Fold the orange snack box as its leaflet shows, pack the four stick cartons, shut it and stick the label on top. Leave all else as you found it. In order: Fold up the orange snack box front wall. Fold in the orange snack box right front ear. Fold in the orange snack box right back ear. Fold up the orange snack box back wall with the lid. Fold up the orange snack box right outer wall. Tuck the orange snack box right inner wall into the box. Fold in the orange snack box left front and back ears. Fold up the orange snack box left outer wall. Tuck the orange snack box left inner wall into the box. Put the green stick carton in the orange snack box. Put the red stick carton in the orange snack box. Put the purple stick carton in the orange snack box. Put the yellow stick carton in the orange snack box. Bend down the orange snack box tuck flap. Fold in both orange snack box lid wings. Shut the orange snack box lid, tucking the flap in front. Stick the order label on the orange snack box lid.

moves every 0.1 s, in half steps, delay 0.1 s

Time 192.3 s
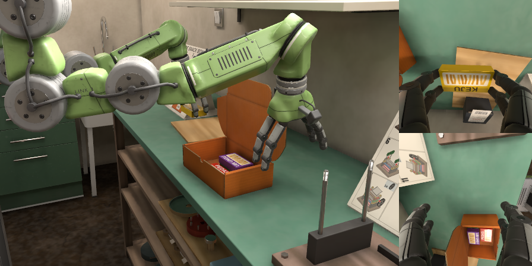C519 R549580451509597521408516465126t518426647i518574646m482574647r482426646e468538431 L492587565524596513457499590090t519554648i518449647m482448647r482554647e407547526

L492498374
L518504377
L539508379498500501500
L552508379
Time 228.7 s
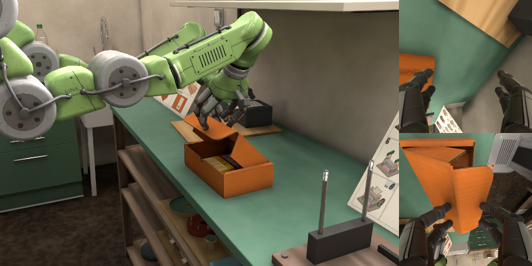C519 R510574491472588538411491455052t519466646i518534646m482534647r482466646e460535431 L534582548551585490569465563126t518571647i518428646m482427646r482573646e434550523

L591516434508520494500t500504499
L570526417505510496500
Rt499500501 L552532403
L540536400501500497500
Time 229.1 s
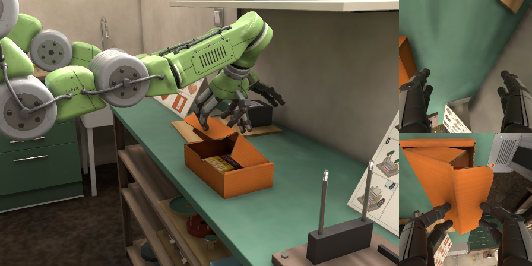C519 R510574491472588538411491455052t519466646i518534647m482534647r482466646e460535431 L550587533552585488574462555126t518574646i518426647m482426647r482574646e443543517

L528534408
L510530427
L495524445
L487522453
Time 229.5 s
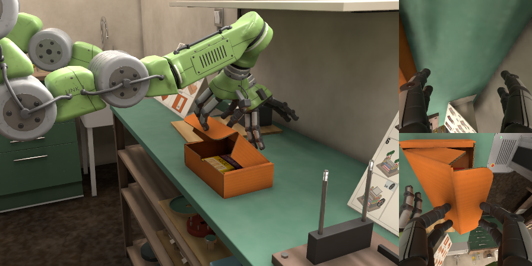C519 R510574491472588538411491455052t518466647i518534647m482534647r482466646e460535431 L554593517553584489574461555126t518574646i518426647m482426647r482574646e444545510

L487518462
Rt501500499 L490512478
hold
hold
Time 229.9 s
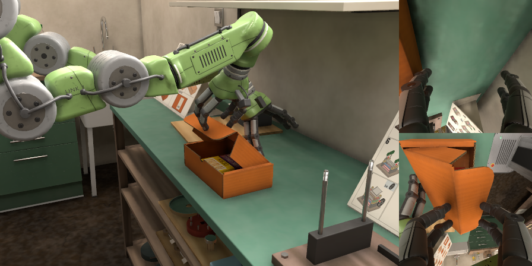C519 R510574491472588538411491455053t519466646i518535647m482534647r482466646e460535431 L552596512553584489574461555126t518574646i518428648m482426647r482574646e443548507

Li500497498
R496502500500500496500
R495508503504500485500 Li500496498
R495512503505502478500 Li500494498
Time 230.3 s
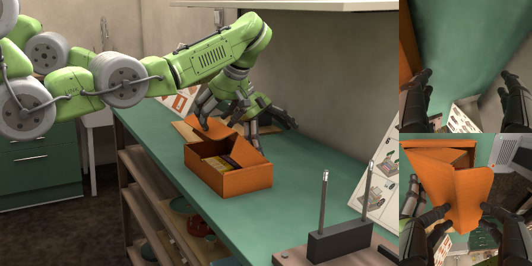C519 R510575491476589539411495455053t519466646i518535646m482534647r482466646e459537430 L552596512553584488574461555126t518574646i518429647m482426647r482574646e443548507

R497514503506502475500i500498500
R502516504503500479500t499500501 Li500495498
R507518506502500481500 Li500495498
R512518508500502485500
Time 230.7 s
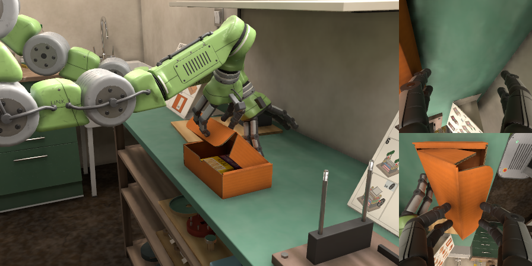C519 R511578492489590541411510456053t518466647i518535647m482534647r482466646e454544429 L552596512553584489574461555126t518574646i518427647m482426647r482574646e443548507

R516520510498502490500 Li500495498
R516520510494500496500i500497500 L497498499
R517518512491500500500
R513518509493502499500
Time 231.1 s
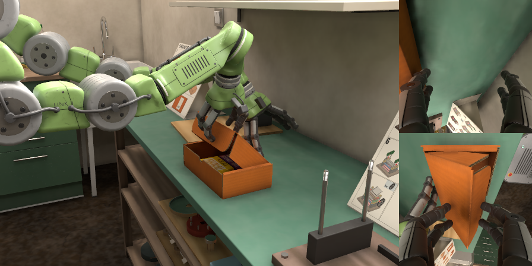C519 R514582494493592538411511456054t518466647i518536646m482534647r482466646e455545431 L552596512553584489574461555126t518574646i518426647m482426647r482574646e443548507

R504522505499502489500i500496500
R495526498503502479500i500495500
R489524496505502473500i500494500 Li500496498
R487522495504502474500t501501499
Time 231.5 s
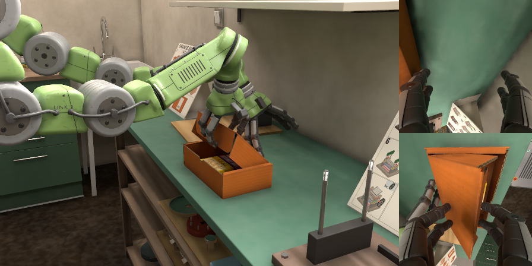C519 R515586495504592538412522457054t518465647i518536647m482534647r482466646e450551430 L552596512553584488574461555126t518574646i518426647m482426647r482574646e443548507

R488522497501502478500i500494500
R488522497497502484500i500494500
R489518496494502492500
R489516496494502496500
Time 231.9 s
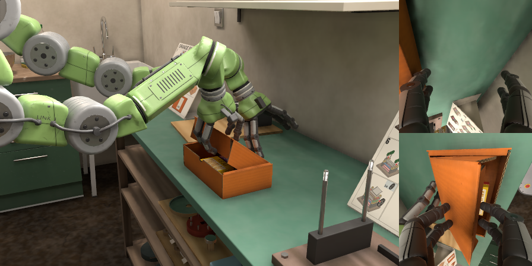C519 R513590494516592537415532458054t518464646i518534647m482534647r482466646e444556428 L552596512553584489574461555126t518574646i518426647m482426647r482574646e443548507

R489516496495502498500t500501500m500499500
R489516496495502498500t500505500i500493499m500494499r500506499
Rt500508500i500490498m500490499r500509499
hold
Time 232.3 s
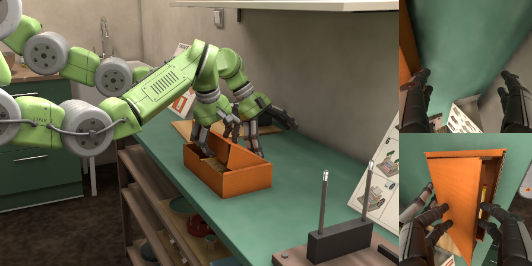C519 R512591494519592534416533458055t518463646i518534647m482531646r482467646e442558427 L552596512553584489574461555126t518574646i518426647m482426647r482574646e443548507

Rt500508499m500494499
Ri500494499
Rt500506499i500495499m500497499r500505499
Rt500504499i500497499m500499499r500503499
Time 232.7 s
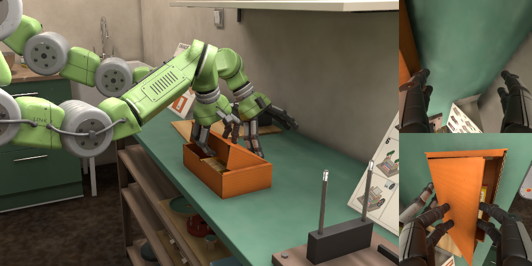C519 R512591494519592534416533458050t518464646i518531646m482529646r482469646e442558427 L552596512553584489574461555126t518574646i518425646m482426647r482574646e443548507

R494508496t500502500i500499500m500501500r500501500
R494510496497502508500i500501500m500501500r500499500
R494510496494502511500t500502500m500501500 Li500497499
R495510498492500512500t501504500i500496499m500498499r500502500
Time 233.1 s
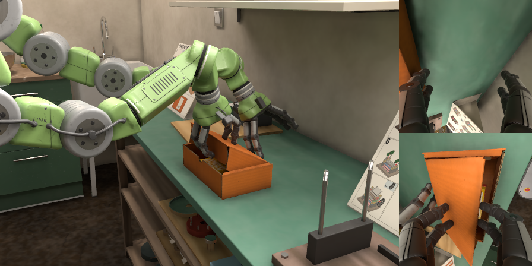C519 R511592493517593533414530458056t518462646i518535647m482532647r482467646e443557428 L552596512553584489574461555126t518574646i518425646m482426647r482574646e443549507

R495512498492500510500t501508499i500490498m500492498r500507499 Li500498499
R495514498493500510500
R497512497495500509500
Rt500507500i500493499
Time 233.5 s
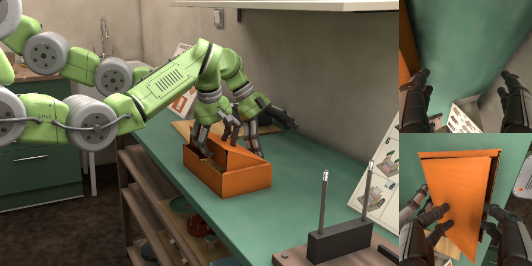C519 R511592493513595529413525457052t518464646i518532646m482530646r482468646e445555429 L552596512553584489574461555126t518575646i518425646m482426647r482574646e443548507

Li500498499
hold
R497510497498502505500t500505500i500496500m500496500r500504500
Rt500504500i500498500m500498500r500502500 Li500499499
Rt500503500i500499500m500499500r500501500
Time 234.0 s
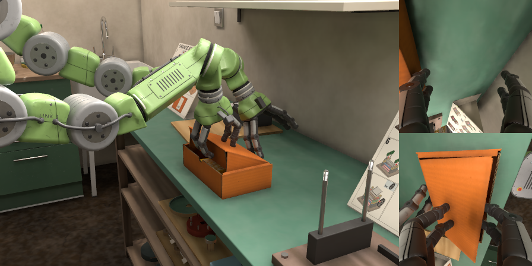C519 R511593493512595529413525457052t518464646i518532647m482531647r482469646e445555429 L552596512553584489574461555126t518575646i518426646m482426647r482574646e443548507

Rt501502500r500499500
Rm500499499
Rt500504500i500495499m500495499r500501500
Rt500506500i500492499m500492499r500504500 Li500497499
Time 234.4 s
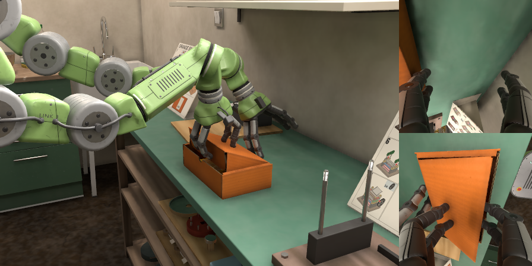C519 R511593493512595529413524457055t518463646i518534647m482533646r482468646e445555430 L552596512553584489574461555126t518575646i518427646m482426647r482574646e443548507

Rt500507500i500490498m500490498r500506499
Rt500504500i500495499m500495499r500503500
R495510498498500505500t501500500i500501500m500501500r500499500
R494510496496500506500t500498500i500503500m500503500r500498500
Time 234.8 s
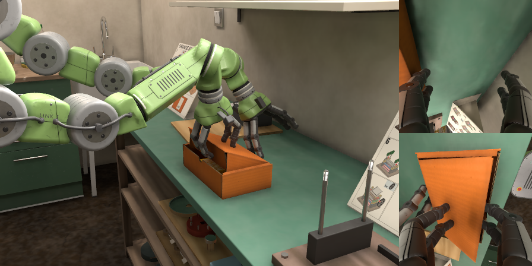C519 R511593493512595529413524457054t518463646i518533647m482532647r482468646e445555430 L552596512553584489574461555126t518575646i518426646m482426647r482574646e443548507

R491512495t500498500i500503500m500503500r500498500
R492510497494502505500t500498500i500501500m500502500r500498500 Li500497500
R492510497493502503500t500498500i500501500m500502500r500497500
R492506497493502503500t500493500i500507499m500509499r500489500
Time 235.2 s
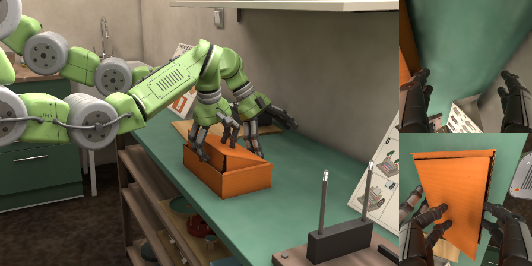C519 R510594493511596526413522457065t518459646i518540647m482538647r482464646e445555430 L552596512553584489574461555126t518575646i518424646m482426647r482574646e443548507

R491506495493502503500t501490501i500509499m500512499r500485500
R492506497493502503500t501490501m500510500 Li500501500
R492504497493500503500t501492501i500503500m500504500r500495500 Li500502500
R490504498490500507500r500501500 Li500502500
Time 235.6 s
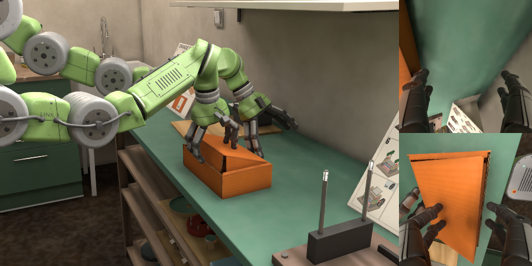C519 R508594492511597521412519457084t519448647i518548647m482548646r482451646e444554431 L552596512553584489574461555126t518575646i518425647m482426647r482574646e443548507

R490508498484502509500t500498500i500499500m500499500
R490512498479502512500t500503500
R493516499477502513500t500507500i500496500m500495500r500506500
R493514499478502515500t500513500i500489500m500488500r500513500
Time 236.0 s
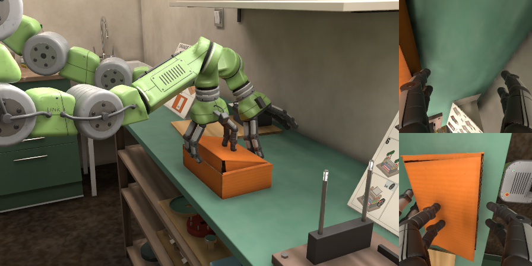C519 R507596492505599509411509456083t519447646i518547647m482547646r482451646e448550436 L552596512553584489574461555126t518575646i518426647m482426647r482574646e443548507

R495512498479500516500t500517500i500482499m500482499r500520500
R494510496484500514500i500486499m500487499r500517500
R494506496491500509500t500505500i500496500m500497500r500507500
Rt500499500i500505501m500505501r500497501
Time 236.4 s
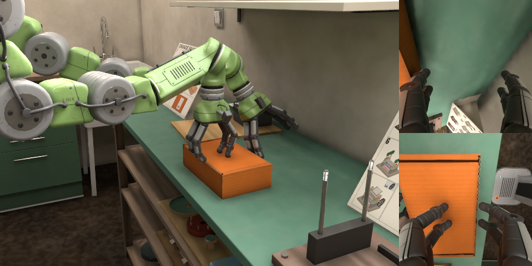C519 R507597492498600499410498456054t519461646i518532646m482532646r482466646e452545440 L552596512553584489574461555126t518575646i518426647m482426647r482574646e442549507

Rt500497500i500508501m500508501r500494501
Rt500496500i500508500m500508500r500493500
R497504499t499500500i500504500m500504500r500495501
Rt500496500i500507500m500507500r500489501
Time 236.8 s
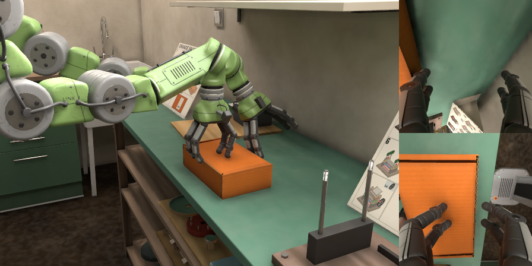C519 R506597491497600499410497456065t519458646i518540647m482540646r482463646e452545440 L552596512553584489574461555126t518575646i518426647m482426647r482574646e443548507

Rt500493500i500507500m500507500r500486501
Rt500494500r500485500
Rr500485500
Rr500487500
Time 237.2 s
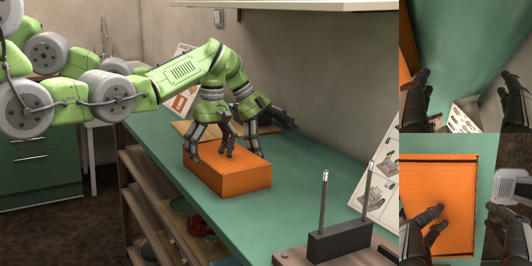C519 R506597491497600499410497456078t518453647i518546647m482546647r482454646e452545440 L552596512553584489574461555126t518575646i518426647m482426647r482574646e443548507

R499488498t500501500 L501492513t500493500i500506500m500506500r500493500
R499460498r500491500 L508480536t500488500i500511500m500511500r500488500
R510438489504502500500r500500499 L507466563500502500500t500488500i500511500m500511500r500487500
R524438471513502499500r500506500 L495460579t500490500i500511499m500511499r500488500
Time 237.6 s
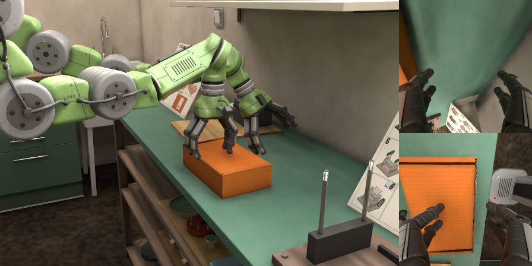C519 R507591491497600499410497456077t518453646i518547647m482547646r482445646e452542440 L554593519553584488574461555112t518563646i518436647m482436647r482562646e445545511

R540448448519502498500r500507500 L475458589t500493500i500511499m500511499r500488500
R553456434523502498500r500505500 L459458598t500495500i500511500m500511500r500487500
R561460426527502496500r500503500 L449458599493492499500t500496500i500512500m500513500r500488500
R562462425529502496500 L441464591480480496500t500494500i500513500m500513500r500488500
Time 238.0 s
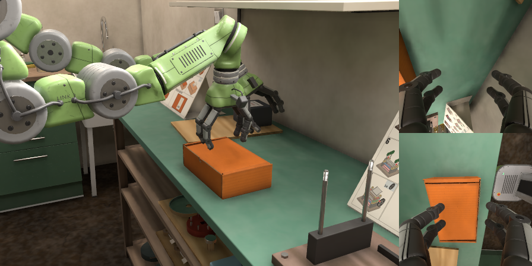C519 R518581479499599515410506457077t518453646i518547647m482547646r482452646e455541431 L547585539553584488573462557090t518555647i518449647m482450647r482548646e441544520

R562462425527502496500 L433472579466466494500t500492500i500512500m500512500r500488500
R562462425527502496500 L425480567449452490500t500491500i500512500m500512500r500488500
R550468442522502496500 L423482558440442488500t500491500i500512500m500512500r500488500
R525484469512502497500 L421484554435436488500t500491500i500512500m500512500r500488500
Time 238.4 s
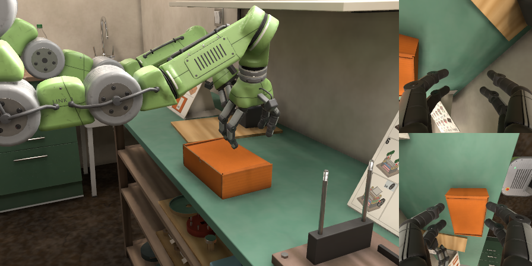C519 R530574466501594534409515461077t518453646i518547647m482547646r482453646e460540421 L533580553564575481549480585065t518545647i518464647m482465646r482534646e428553527

L423484553433436489500t500491500i500512500m500512500r500488500
L426488554433436489500t500488500i500511500m500511500r500495500
L436492556434436486500t500488500i500505500m500505500r500495500
L451500560435436488500t500488500i500504500m500504500r500496500
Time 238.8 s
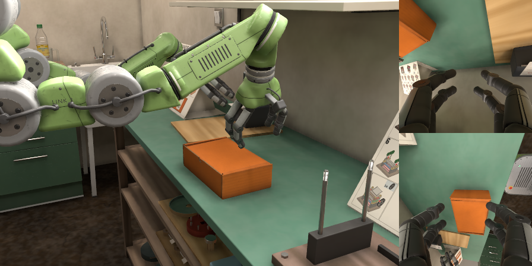C519 R531574465502594535409516461077t518453646i518547647m482547646r482453646e460540420 L519577564578559482505522597039t518532647i518477647m482477646r482524646e413562528

L468508563435436488500t500497500r500498500
L485516568436436490500t500493498i500514496m500514496r500487496
L499528573436436490500t500498500i500501500m500501500r500499500
L511532576436434490500t500496501
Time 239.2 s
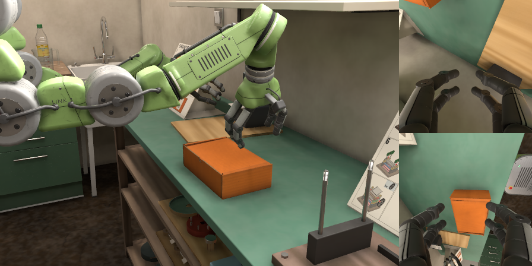C519 R531574465502594535409516461077t518453646i518547647m482547646r482453646e460540420 L515580579588548496469563571023t518524646i518484645m482485645r482516645e407565528

R497498499 L519536579437434492500t500499500i500499501m500499501r500500501
L522536580437434492500t500491497i500513496m500512496r500487496
L523534579439434491500t500498500i500498501m500498501r500502501
L523536579439432491500i500495501m500495501
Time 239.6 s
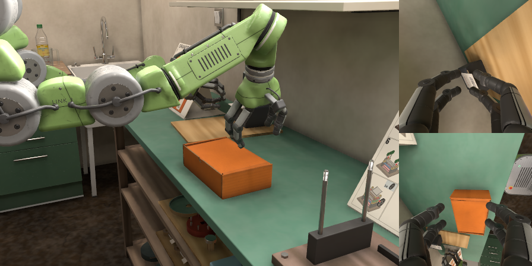C519 R531574465502594535409516461077t518453646i518547647m482547646r482453646e460540420 L519587596588545515453587517015t518518645i518487644m482487644r482512644e410563531

L520526561451446494500r500509502
L511512528475472498500
hold
L498496496
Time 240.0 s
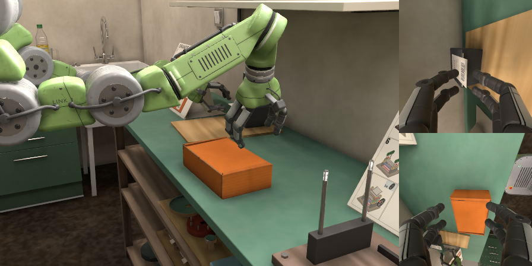C519 R531574465502594535409516461077t518453646i518547647m482547646r482453646e460540420 L522591605584547526455588485026t518521647i518479646m482480646r482521646e414560534

L497496497502500499500
hold
hold
hold
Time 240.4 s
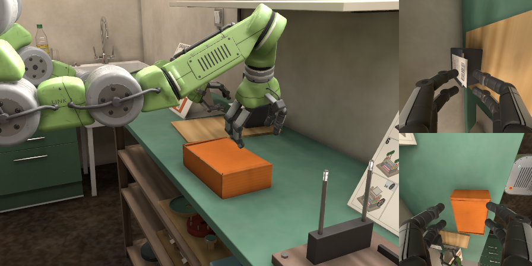C519 R531574465502594535409516461077t518453646i518547647m482547646r482453646e460540420 L522591605584547526455588486026t518521647i518479646m482479646r482521646e414560534

hold
R499500498 L501498497
R501500497 L501498497
hold
R499498498
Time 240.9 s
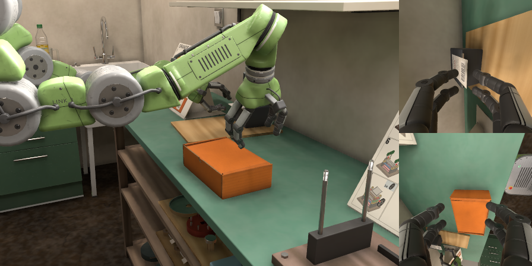C519 R532574465502594535409516461077t518453646i518547647m482547646r482453646e461540420 L522591605584547526455588486026t518521647i518479646m482479646r482521646e414560534

hold
Rt500502500i500497500m500497500r500503500 L502500499
Rt500508500i500492500m500491500r500509500 L516512506502498495500
R497496499t500511500i500488500m500488500r500512500 L534526511504498489500
Rt500512500i500488500m500488500r500512500 L541526512
